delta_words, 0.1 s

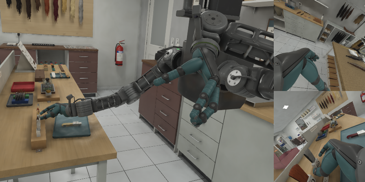R -429 450 1003, -85 40 -34, -38 -1 93, 28, tips 15 17 124, 16 76 125, 7 43 67, -10 41 59. L 90 132 430, -75 59 -30, -56 -33 76, 96, tips 15 12 123, 21 -106 124, 4 -106 125, -13 -107 122. Base. Camera 512, 2 28 96, 100 -8 0

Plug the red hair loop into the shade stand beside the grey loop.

R right 18 up 5 away 18 tipaway 3 cw 1 tipright 9 open 1t500500500i500502500m499500506r500499506 L right 0 B500500500
